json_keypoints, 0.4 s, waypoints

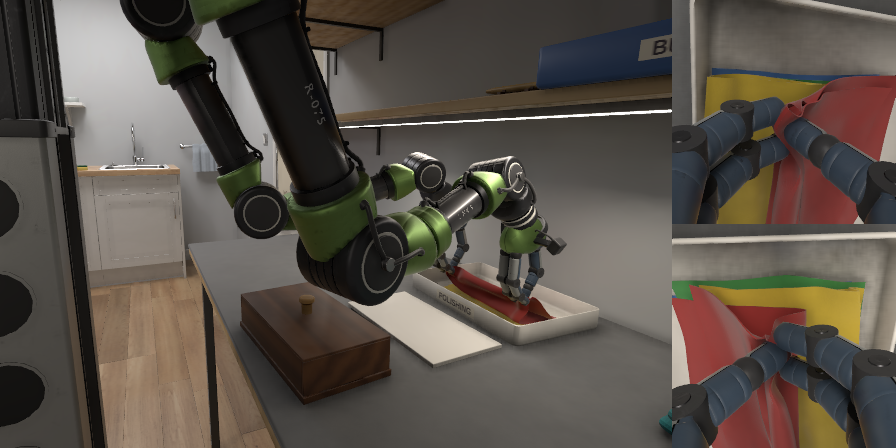R 647 -85 865, 8 0 -100, -100 1 -8, 0, tips 0 -7 146, 12 3 146, -12 4 148. L 649 114 865, 8 0 -100, 100 -1 8, 0, tips 0 9 145, 12 -8 147, -12 -3 146. Base. Camera 6 -589 1147, 44 88 -20, 90 -45 1
{"right": {"points": [637.4, -84.0, 984.8, 657.3, -84.6, 866.1, 637.4, -84.5, 864.4], "thumb": [0.0, -6.9, 145.9], "index": [11.5, 2.9, 146.2], "middle": [-11.5, 3.5, 147.6]}, "left": {"points": [638.7, 113.3, 984.6, 658.5, 113.6, 865.9, 638.6, 113.7, 864.2], "thumb": [0.0, 8.9, 144.9], "index": [11.5, -7.8, 147.1], "middle": [-11.5, -2.6, 145.7]}, "base": [0.0, 0.0, 0.000]}

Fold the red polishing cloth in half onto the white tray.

{"right": {"points": [628.5, -84.1, 1005.4, 659.8, -84.2, 889.1, 639.8, -84.1, 885.5], "thumb": [0.0, 18.9, 130.5], "index": [11.5, -14.9, 136.2], "middle": [-11.5, -18.7, 135.9]}, "left": {"points": [629.7, 113.2, 1004.9, 660.6, 114.1, 888.5, 640.9, 114.2, 885.0], "thumb": [0.0, -14.7, 132.1], "index": [11.5, 13.8, 136.5], "middle": [-11.5, 13.4, 137.0]}, "base": [0.1, 0.0, 0.000]}
